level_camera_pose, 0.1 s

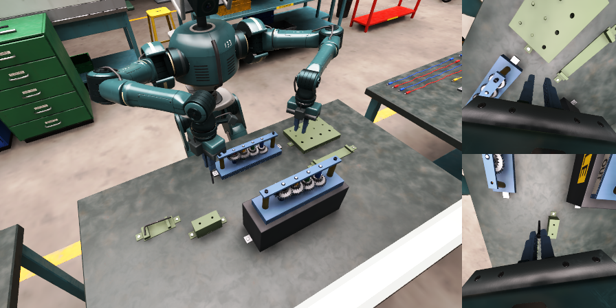R -95 555 496, -1 100 -1, 69 0 -72, 9. L 230 641 740, 2 100 1, 84 -1 -55, 20. Base. Camera 779, -4 72 69, 100 6 0
R476639374499600499569500428009 L558660435502600501584499445020 B500500500

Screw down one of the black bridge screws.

R478635387499600500575501434000 L548660437502600501592499460020
